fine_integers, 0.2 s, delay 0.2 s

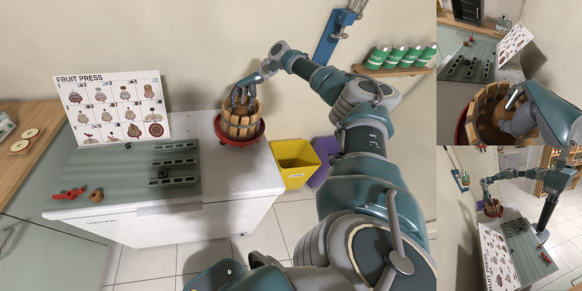R 579 -381 172, -23 24 -94, 70 71 1, 38, tips 16 18 124, 24 71 125, 7 71 125, -10 42 56, -22 42 51. Base. Camera 122 -41 596, 56 -29 -77, -46 -89 0
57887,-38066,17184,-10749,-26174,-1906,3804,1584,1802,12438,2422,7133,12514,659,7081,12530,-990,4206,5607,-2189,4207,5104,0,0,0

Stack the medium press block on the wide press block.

57891,-38044,17040,-10754,-26177,-1897,4086,1604,1684,12440,2426,7248,12525,645,7188,12537,-984,4142,5606,-2140,4165,5129,-5,8,1
